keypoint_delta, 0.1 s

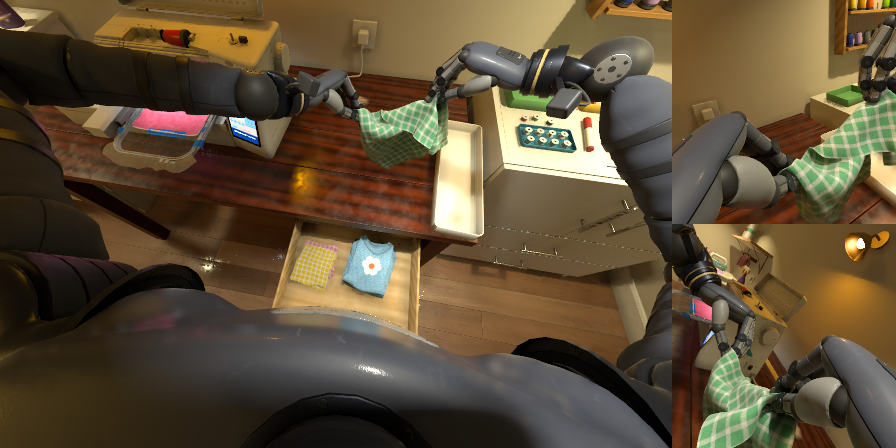R 191 301 405, -48 84 23, -64 -52 56, 0, tips 14 44 125, 21 54 126, 1 51 127, -13 47 122, -28 49 110. L 45 355 428, 65 76 1, -38 34 -86, 0, tips 15 -42 125, 21 -51 126, 6 -47 125, -13 -47 122, -27 -49 109. Base. Camera 802, 0 91 42, 100 0 0

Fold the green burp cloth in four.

R500513500494498495497498497t507542477i498476489m504486492r500501500l500500500 L509468490483513520484511518t505462479i497523488m500510494r500500500l500500500 B500500500
